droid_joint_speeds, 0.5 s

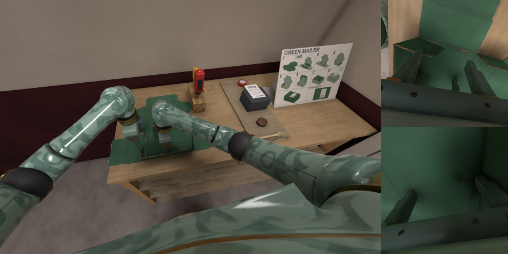R joints 46 2 -55 74 77 -112 0, 459 18 16, 0 14 -99, -100 1 0, 100. L joints 54 20 -57 91 102 -133 14, 465 111 89, -2 1 -100, 100 -1 -2, 74. Torso joints 403. Base. Head -15 53. Camera 115 -20 572, 58 -15 -80, -26 -97 0

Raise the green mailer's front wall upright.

[-0.01, 0.00, 0.00, 0.00, 0.00, 0.01, 0.00, 0.29, 0.06, -0.02, -0.01, -0.03, 0.06, -0.03, -0.06, 0.32, 0.001, 0.000, 0.000, 0.000, 0.00, 0.00]
